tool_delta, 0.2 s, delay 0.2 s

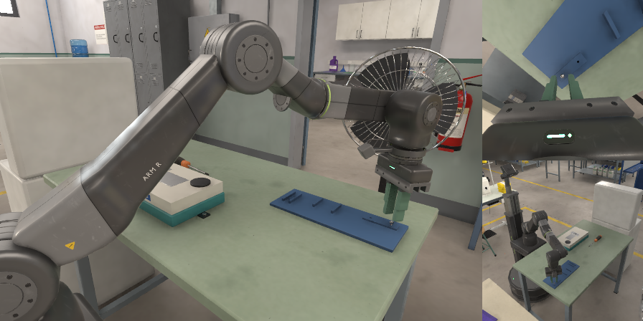R 338 327 592, -1 100 0, -18 0 98, 22. Base. Camera 371, 0 33 94, 100 -1 0

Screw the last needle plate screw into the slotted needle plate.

R500499510 B500500500
